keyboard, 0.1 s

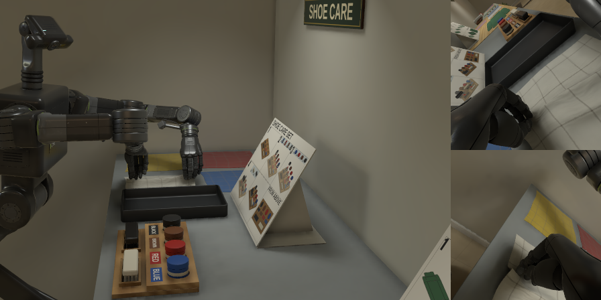R -330 568 1790, 0 100 1, -11 -1 99, 0, tips 14 58 120, 22 51 126, 3 50 126, -12 47 122, -27 48 110. L -137 569 1808, 0 100 -1, -11 1 99, 0, tips 16 -48 120, 20 -60 125, 4 -56 124, -12 -54 122, -28 -55 109. Base. Camera 602, 0 25 97, 100 0 0

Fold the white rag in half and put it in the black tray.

R> r2 L> r3
